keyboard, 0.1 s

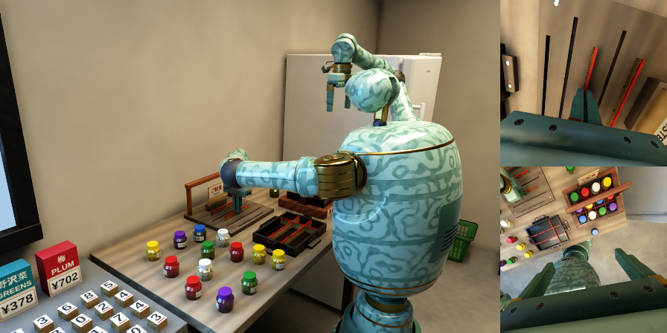R 329 191 1321, 0 100 0, 71 0 70, 110. L -46 606 1312, 0 100 0, -79 0 61, 3. Base. Camera 642, 0 31 95, 100 -1 0

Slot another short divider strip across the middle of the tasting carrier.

L> r7 x3
